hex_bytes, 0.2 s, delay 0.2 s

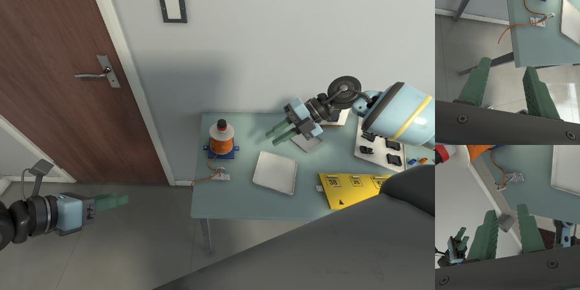R 168 432 384, -72 68 -12, 69 69 -23, 24. L -240 432 193, 54 66 52, 84 -43 -33, 40. Base. Head -20 50. Camera 1324, 0 77 64, 100 0 0

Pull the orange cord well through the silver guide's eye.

800800800800800800C878027FE7FB800800800A33800800800800800
